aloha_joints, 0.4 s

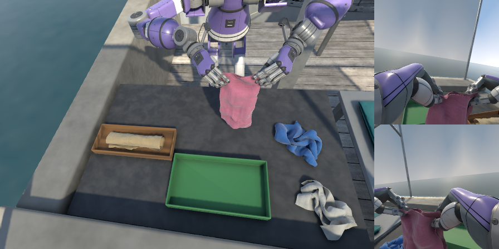R joints 114 52 -77 110 52 -35 84, 609 -50 1119, 27 71 -65, 93 -2 36, 0, tips 14 40 125, 20 51 126, 4 50 125, -12 47 122. L joints 160 42 -139 106 150 12 15, 616 55 1135, 25 -77 -59, -92 0 -39, 0, tips 14 -39 125, 23 -50 126, 5 -50 126, -13 -47 121. Torso joints 398. Base. Camera 1119 -97 1647, -52 -13 -85, -7 99 -11
[2.796, 0.736, -2.427, 1.858, 2.611, 0.206, 0.258, 0.00, 0.014, -0.039, 0.125, 0.023, -0.050, 0.126, 0.005, -0.050, 0.126, -0.013, -0.047, 0.121, 1.994, 0.908, -1.342, 1.914, 0.915, -0.606, 1.464, 0.00, 0.014, 0.040, 0.125, 0.020, 0.051, 0.126, 0.004, 0.050, 0.125, -0.012, 0.047, 0.122, 0.398, 0.000, 0.000, 0.000]

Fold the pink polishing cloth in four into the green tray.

[2.800, 0.702, -2.450, 1.830, 2.609, 0.237, 0.239, 0.00, 0.019, -0.068, 0.112, 0.019, -0.032, 0.118, 0.005, -0.042, 0.121, -0.013, -0.047, 0.121, 2.049, 0.858, -1.353, 1.855, 0.902, -0.655, 1.387, 0.00, 0.018, 0.069, 0.112, 0.019, 0.033, 0.118, 0.005, 0.042, 0.121, -0.012, 0.048, 0.122, 0.398, 0.000, 0.000, 0.000]
